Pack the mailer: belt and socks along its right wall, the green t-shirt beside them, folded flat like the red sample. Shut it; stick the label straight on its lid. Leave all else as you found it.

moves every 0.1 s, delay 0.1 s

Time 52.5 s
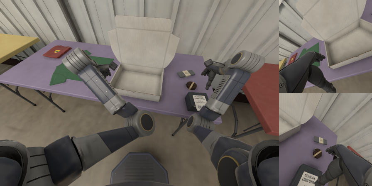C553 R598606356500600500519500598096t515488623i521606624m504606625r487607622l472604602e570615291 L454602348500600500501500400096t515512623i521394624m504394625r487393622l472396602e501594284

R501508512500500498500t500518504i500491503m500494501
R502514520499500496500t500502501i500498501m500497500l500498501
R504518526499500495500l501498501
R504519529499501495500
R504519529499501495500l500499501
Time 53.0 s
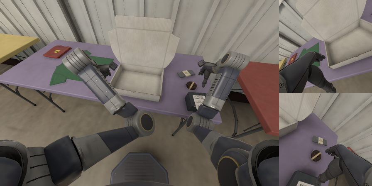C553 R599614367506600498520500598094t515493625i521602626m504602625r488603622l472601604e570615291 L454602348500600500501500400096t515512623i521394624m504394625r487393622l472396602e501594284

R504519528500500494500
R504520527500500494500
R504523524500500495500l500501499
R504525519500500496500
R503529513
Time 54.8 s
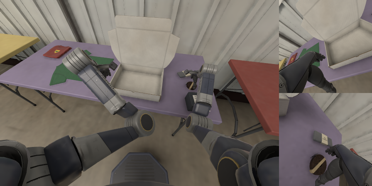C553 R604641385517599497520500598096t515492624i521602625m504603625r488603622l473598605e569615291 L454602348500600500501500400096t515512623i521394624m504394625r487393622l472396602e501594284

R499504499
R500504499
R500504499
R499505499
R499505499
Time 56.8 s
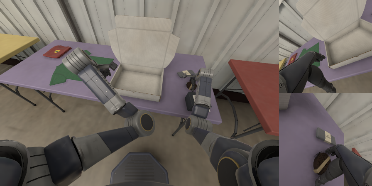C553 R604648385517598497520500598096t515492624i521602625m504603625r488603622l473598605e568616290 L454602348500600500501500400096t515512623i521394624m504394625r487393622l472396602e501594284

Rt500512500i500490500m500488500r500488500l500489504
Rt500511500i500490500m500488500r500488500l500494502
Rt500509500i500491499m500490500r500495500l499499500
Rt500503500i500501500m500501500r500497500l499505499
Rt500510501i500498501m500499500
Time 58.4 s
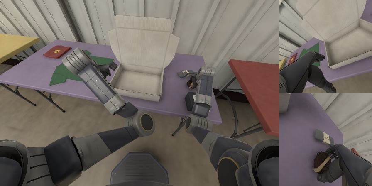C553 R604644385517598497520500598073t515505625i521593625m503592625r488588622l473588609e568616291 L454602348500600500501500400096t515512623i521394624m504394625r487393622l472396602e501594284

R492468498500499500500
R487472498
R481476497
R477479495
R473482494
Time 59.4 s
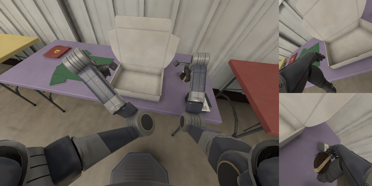C553 R581622381517598497519500598073t515505625i521593625m503592625r488588622l473588609e562614294 L455602348500600500501500400096t515512623i521394624m504394625r487393622l472396602e501594284

R468497492
R467498492
R467499491
R467499491
R467499491
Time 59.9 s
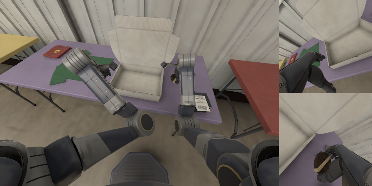C553 R563621377517598497519500598073t515505625i521593625m503592625r488588622l473588609e556617291 L455602348500600500501500400096t515512623i521394624m504394625r487393622l472396602e501594284

R467500491
R467500491
R467499492
R467499492
R467501492
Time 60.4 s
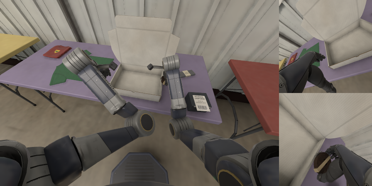C553 R545621372517598497519500598073t515505625i521593625m503592625r488588622l473588609e549618289 L455602348500600500501500400096t515512623i521394624m504394625r487393622l472396602e501594284

R468504492
R470507493
R473512494
R478517496
R484522497
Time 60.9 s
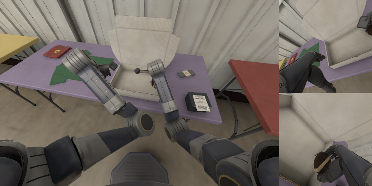C553 R528626369517598497519500598073t515505625i521593625m503592625r488588622l473588609e544619287 L455602348500600500501500400096t515512623i521394624m504394625r487393622l472396602e501594284

R489524498
R495522498
R499516499
R500509499t499516499i500490501m501494500
hold
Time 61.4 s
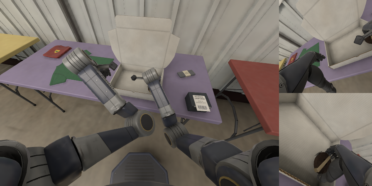C553 R525637368517598497519500598073t515505625i521593625m503592625r488588622l473588609e543622283 L455602348500600500501500400096t515512623i521394624m504394625r487393622l472396602e501594284

hold
R500499499
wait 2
R501499499
R501500499t501516500
hold
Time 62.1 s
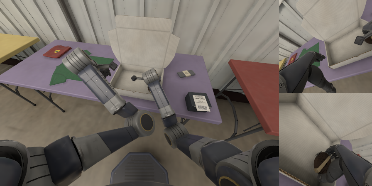C553 R525637368517598497519500598073t514505624i521593625m504592625r488588622l473588609e544622282 L455602348500600500501500400096t515512623i521394624m504394625r487393622l472396602e501594284

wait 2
R500500499
R500502499t502517500i499490501
R500504499
R500505499
R500505499
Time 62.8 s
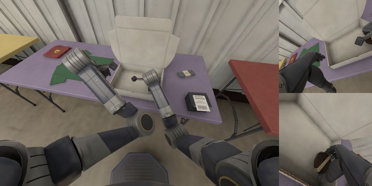C553 R525639368517598497519500598073t515505625i521593626m504592625r488588622l473588609e544623282 L455602348500600500501500400096t515512623i521394624m504394625r487393622l472396602e501594284

R500505499
R500505499
R500505499
R500504499
R500504499
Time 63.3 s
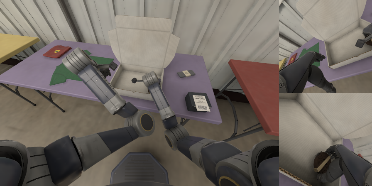C553 R525642368517598497519500598073t515505625i521593626m504592625r488588622l473588609e544624280 L455602348500600500501500400096t515512623i521394624m504394625r487393622l472396602e501594284

R500505499
R499505499
R499505500
R500505500
R500505499500501500500
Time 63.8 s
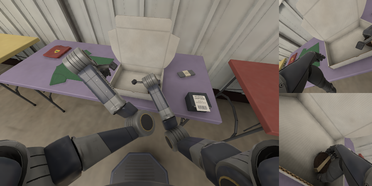C553 R525645368517598497519500598073t515505625i521593626m504592625r488588622l473588609e545624279 L455602348500600500501500400096t515512623i521394624m504394625r487393622l472396602e501594284

R500504499
R500502499
hold
hold
Rt500510500i499493501m500496500l500501500
Rt500502500i500499500m500499500l500501500
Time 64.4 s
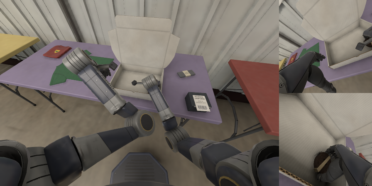C553 R525647368517598496520500598073t515505625i521594626m504593625r488588622l473589609e545625279 L455602348500600500501500400096t515512623i521394624m504394625r487393622l472396602e501594284

Rt500499500i500501500m500501500r500501500
Rt500498500i500503500m500503500r500503500l500502499
Rt500497500i500504500m500504500r500505500l500504499
Rt500496500i500504500m500504500r500505500l500505498
Rt500495500i500501500m500502500r500507500l499508497
Rt500496500i500499500r500506500l499507497
Rl499506497
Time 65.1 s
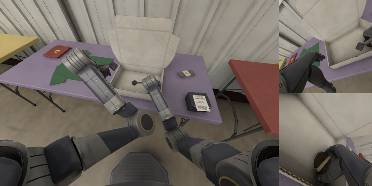C553 R525647368517598496520500598084t515499624i521599626m504597625r488594622l473591608e545625279 L455602348500600500501500400096t515512623i521394624m504394625r487393622l472396602e501594284

hold
Rl500504498
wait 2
R499492499
R498482500
R498471500
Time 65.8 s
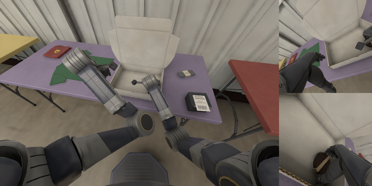C553 R525645368517598496520500598085t515497624i521597626m504597625r488598622l473595607e545624279 L455602348500600500501500400096t515512623i521394624m504394625r487393622l472396602e501594284

R499465500
R501463500
R504464501
R511470502500499500500
R519477503500497501500
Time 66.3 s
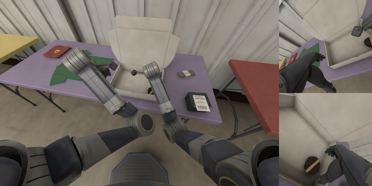C553 R526627369517598497520500598085t515497624i521597626m504597625r488598622l473595607e542619287 L455602348500600500501500400096t515512623i521394624m504394625r487393622l472396602e501594284

R527485505500496502500
R532491506501495502500
R535495507501495502500
R537497507500495502500
R537497508500495502500
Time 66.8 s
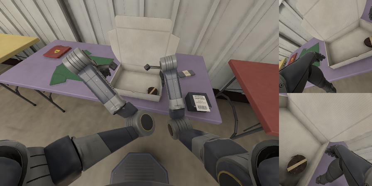C553 R542621373514599498511500599085t515497624i521597626m504597625r488598622l473595607e548618289 L455602348500600500501500400096t515512623i521394624m504394625r487393622l472396602e501594284

R537497508500495502500
R538497508501495502500
R538498507501495502500
R537498508500495502500
R535498509500495502500
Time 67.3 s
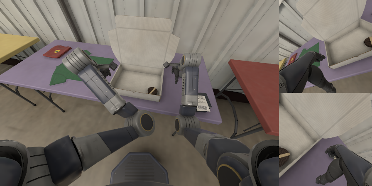C553 R563620378510600500501500600085t515497624i521597626m504597625r488598622l473595607e556617292 L455602348500600500501500400096t515512623i521394624m504394625r487393622l472396602e501594284

R533499512501495502500
R531501516501494502500
R529503521500494502500
R526504525500494502500
R524505526500494502500
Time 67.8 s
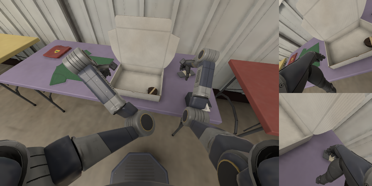C553 R580621388506600500490500600085t515497624i521597626m504597625r488598622l473595607e564610298 L454602348500600500501500400096t515512623i521394624m504394625r487393622l472396602e501594284

R524505527500495501500
R524505528501495501500
R522505528501494501500
R518504522501495501500
R514503516501497501500
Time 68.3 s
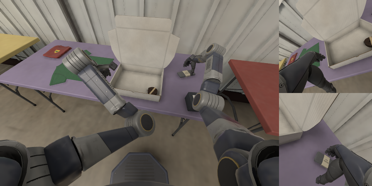C553 R592624402503600500480501598085t515497624i521597626m504597625r488598622l473595607e573593307 L454602348500600500501500400096t515512623i521394624m504394625r487393622l472396602e501594284

R511503514501497501500
R508502510501497500500
R503500504
hold
hold
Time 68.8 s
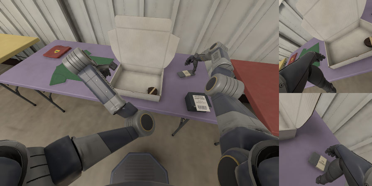C553 R598626410501600501475500597085t515497624i521597626m504597625r488598622l473595607e580573312 L454602348500600500501500400096t515512623i521394624m504394625r487393622l472396602e501594284

hold
hold
hold
R498499497
R497499496 B502500499
R495499496 B504500497
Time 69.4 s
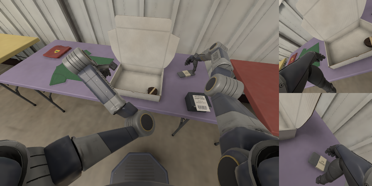C553 R598626410501600501475499597085t515497624i521597626m504597625r488598622l473595607e580574312 L454602348500600500501500400096t515512623i521394624m504394625r487393622l472396602e501594284

R493499496500499500500 B505500496
R492499495 B506500495
R491498494500499500500 B508500494
R490498494500498500500 B509500492
R488499494 B510500492
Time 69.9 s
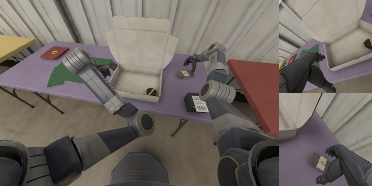C553 R595626408501600501474499596085t515497624i521597626m504597625r488598622l473595607e577582311 L454602348500600500501500400096t515512623i521394624m504394625r487393622l472396602e501594284

R487499493500498500500 B511500491
R486499492500498500500 B513500490
R486499491500498500500 B514500489
R485500491500498500500 B514500489
R484499491500498500500 B515499488
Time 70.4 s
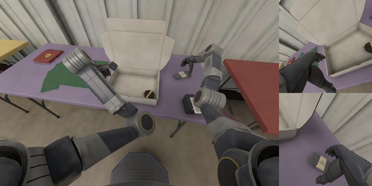C553 R588626405501600501470499595085t515497624i521597626m504597625r488598622l473595607e573590309 L454602348500600500501500400096t515512623i521394624m504394625r487393622l472396602e501594284

R484499490500497500500 B516499488
R484499490499497500500 B516500487
R484499490499497500500 B516500487
R483499490500498500500 B516500487
R483499490500498500500 B516500487
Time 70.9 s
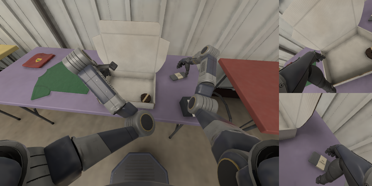C553 R580626400501600501465500594085t515497624i521597626m504597625r488598622l473595607e569598306 L454602348500600500501500400096t515512623i521394624m504394625r487393622l472396602e501594284

R484499490500497500500 B516500487
R485499489500497500500 B516500488
R486499490500498500500 B515500488
R486499490500498500500 B514500489
R487499490500498500500 B513499489
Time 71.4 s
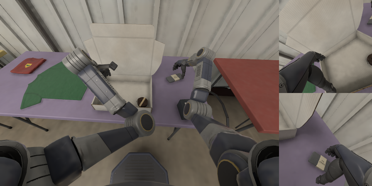C553 R572626395501600501461499592085t515497624i521597626m504597625r488598622l473595607e566604303 L454602348500600500501500400096t515512623i521394624m504394625r487393622l472396602e501594285

R488499491500498500500 B513499490
R489499492500498500500 B512500491
R490499493500498500500 B511500492
R490499493 B509500492
R492499493500499500500 B508500493
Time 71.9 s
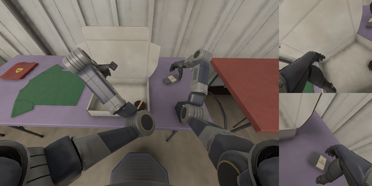C553 R566626391501600501458499591085t515497624i521597626m504597625r488598622l473595607e563608300 L454602348500600500501500400096t515512623i521394624m504394625r487393622l472396602e501594284

R494499494 L500499498 B507500495
R495499496500499500500 B505500496
R496500497 B503500497
R497499497 B502500498
hold
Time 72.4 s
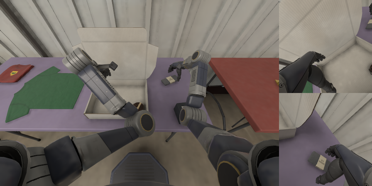C553 R563626388501600501456499590085t515497624i521597626m504597625r488598622l473595607e562609298 L455602348500600500501500400096t515512623i521394624m504394625r487393622l472396602e501594283

hold
R500503502
R500506505500499500500
R500510509
R501513512500499501500
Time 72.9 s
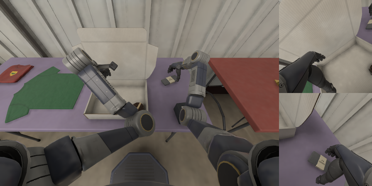C553 R562627389501600501456500590085t515497624i521597626m504597625r488598622l473595607e562609299 L455602348500600500501500400096t515512623i521394624m504394625r487393622l472396602e501594284

R501515513500498501500
R501514513500498500500
R500515511500498500500
R500515510
R501516508
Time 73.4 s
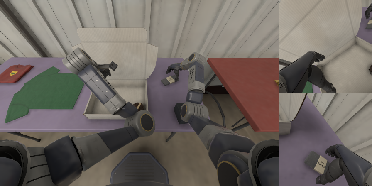C553 R563635396500600500453500588085t515497624i521597626m504597625r488598622l473595607e563605302 L455602348500600500501500400096t515512623i521394624m504394625r487393622l472396602e501594284

R501517506500500500500
R500519503
R499519501
R499515500
R500510499
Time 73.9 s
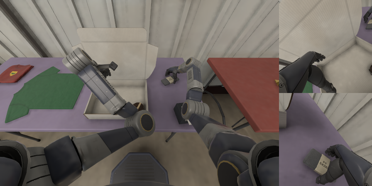C553 R563646400500600500452500588085t515497624i521597626m504597625r488598622l473595607e563603303 L455602348500600500501500400096t515512623i521394624m504394625r487393622l472396602e501594284

R500505499
hold
hold
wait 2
Rt500504500i500497500m500496500r500496500l499495502
Rt500512500i500489500m500488500r500488500l499487502
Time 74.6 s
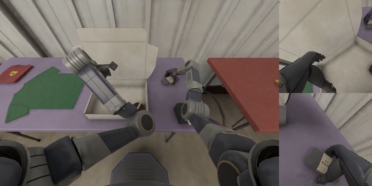C553 R563649400500600500452500588085t515497624i521597626m504597625r488598622l473595607e563603303 L455602348500600500501500400096t515512623i521394624m504394625r487393622l472396602e501594284

Ri500489500m500488500l499487502
Rt500511500i500489500m500488500r500489500l500491500
Rt500510500i500489500m500489500r500489500
Rt500502500i500501500m501500500r500496500l500503500
Rt500509500i500499500m500501500r500499500
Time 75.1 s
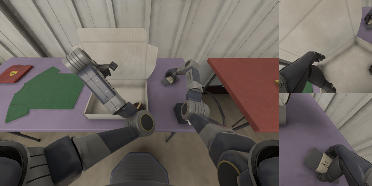C553 R563649400500600500452500588062t515507625i521584626m504584626r488583622l473580609e563603303 L455602348500600500501500400096t515512623i521394624m504394625r487393622l472396602e501594284

Rt500516499i500498500m500501499
Ri500495500m500498499
Rt499515499i500492500m500494499l500498500
hold
hold
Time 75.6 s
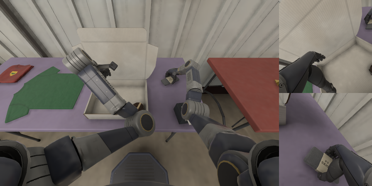C553 R563649400500600500452500588061t516509625i521586626m504585625r487585622l472582610e563603303 L455602348500600500501500400096t515512623i521394624m504394625r487393622l472396602e501594284

R499492497
R500484496
R500476495
R500472492500499500500
R498472488500498500500
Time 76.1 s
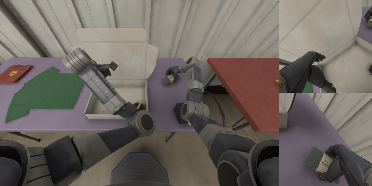C553 R563642398500600500452500588061t515509625i521585626m504585625r487585622l472581610e563604303 L455602348500600500501500400096t515512623i521394624m504394625r487393622l472396602e501594284

R496476484500496500500
R494480480500493500500
R493484476500490500500
R492486473500488500500
R491488471499488500500
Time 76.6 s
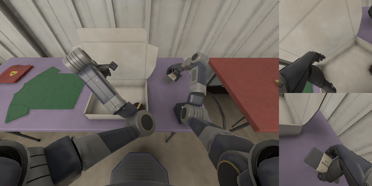C553 R561631388500600501441499581061t515509625i521585626m504585625r487585622l472581610e563608300 L455602348500600500501500400096t515512623i521394624m504394625r487393622l472396602e501594284

R490489471499488500500
R490489472500488500500
R488490473500488500500
R484491476499488500500
R479494480499488500500
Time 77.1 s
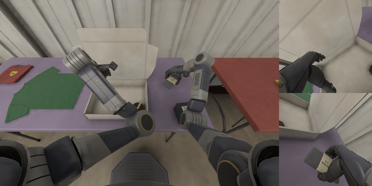C553 R556625373500600501425500566061t515509625i521585626m504585625r487585622l472581610e563613295 L455602348500600500501500400096t515512623i521394624m504394625r487393622l472396602e501594284

R476495484499488499500
R473496486499488499500
R470498488499488499500
R469499489499488499500
R469498490499488499500
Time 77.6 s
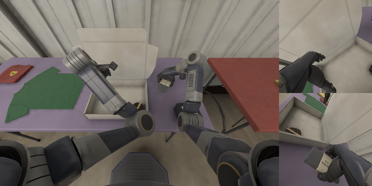C553 R541623365502600500411502546061t515509625i521585626m504585625r487585622l472581610e559614294 L455602348500600500501500400096t515512623i521394624m504394625r487393622l472396602e501594284

R469498490499488499500
R469498489499488499500
R469498490500488499500
R469499492500488499500
R469500494499490500500
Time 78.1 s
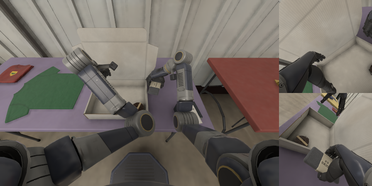C553 R525623360505600499403505525061t515509625i521585626m504585625r487585622l472581610e554614295 L455602348500600500501500400096t515512623i521394624m504394625r487393622l472396602e501594284

R469500496500491500500
R469501498500492499500
R469502499500493499500
R469503499500493500500t498515499
R471505500500492500500
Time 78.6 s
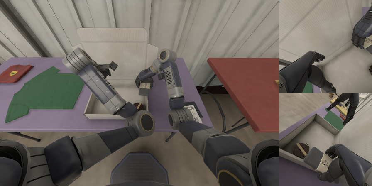C553 R507624359506600499401506508061t515509625i521585626m504585625r487585622l472581610e548611297 L455602348500600500501500400096t515512623i521394624m504394625r487393622l472396602e501594284

R475509502501493500500
R480513503501495500500
R487519503500497500500
R492522504
R496521504
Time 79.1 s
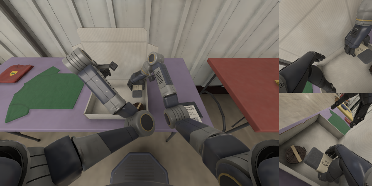C553 R496632360507600500400507498061t514509625i521585626m504585625r487585622l472581610e543608299 L455602348500600500501500400096t515512623i521394624m504394625r487393622l472396602e501594284

R499516503
R500508501t501515499
hold
hold
R501499499
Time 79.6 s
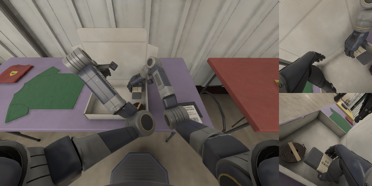C553 R496638362507600500400507498061t515509625i521585626m504585625r487585622l472581610e543609298 L455602348500600500501500400096t515512623i521394624m504394625r487393622l472396602e501594284

R501501500
R501504500
R501505500
R501505500
R501504500
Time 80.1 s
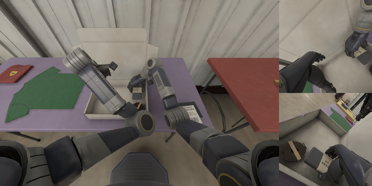C553 R496640362507600500400507499061t515509625i521585626m504585625r487585622l472581610e543610298 L455602348500600500501500400096t515512623i521394624m504394625r487393622l472396602e501594284

R501504499
R501505499
R501505500
R501505500
R501504500
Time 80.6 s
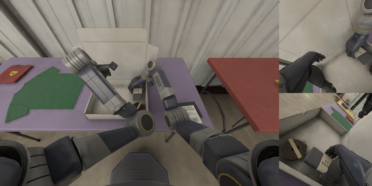C553 R497643362507600500400507499061t515509625i521585626m504585625r487585622l472581610e544610297 L455602348500600500501500400096t515512623i521394624m504394625r487393622l472396602e501594284

R501504499
R501505499
R501505499500501499500
R501505500
R501505500501500500500
